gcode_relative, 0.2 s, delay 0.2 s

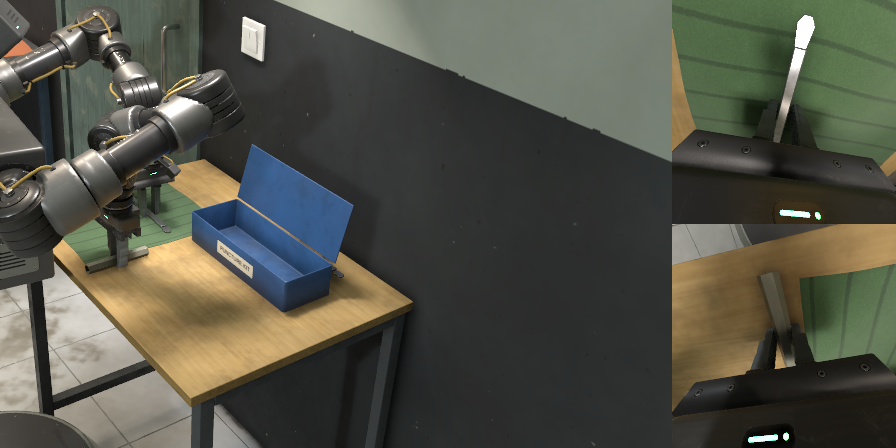R 299 -63 14, 0 0 -100, -13 99 0, 22. L 443 108 15, 0 0 -100, -100 -6 0, 20. Base. Camera -240 -1473 934, 55 69 -48, 81 -57 10

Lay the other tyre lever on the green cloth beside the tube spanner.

T1 G91 G1 X0.0 Y0.0 Z0.9 A0.0 B0.0 C0.0 S1.0
T2 G91 G1 X1.5 Y-0.7 Z14.1 A-0.3 B0.1 C0.3 S19.3
